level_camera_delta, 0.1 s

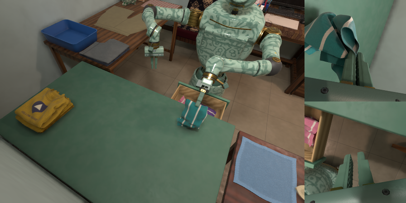R 34 651 831, 4 97 -26, -100 4 -2, 10. L 242 612 501, -37 63 -68, -31 -78 -55, 2. Base. Camera 1541, 3 77 64, 100 -3 0

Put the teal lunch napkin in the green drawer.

R500500500 L502530505494500504498 B500500500
